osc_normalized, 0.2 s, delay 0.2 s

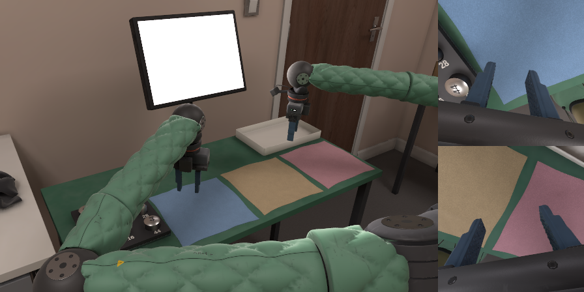R 797 57 140, 0 0 -100, 79 -61 0, 70. L 624 476 102, 0 0 -100, -43 -90 0, 40. Base. Camera -249 696 727, 83 -29 -48, -31 -95 4

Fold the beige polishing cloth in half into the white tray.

[-0.073, 0.025, -0.061, -0.002, -0.001, 0.197, -0.06, 0.062, -0.197, -0.003, 0.000, 0.001, -0.184, 0.18, 0.000, 0.000, 0.000]
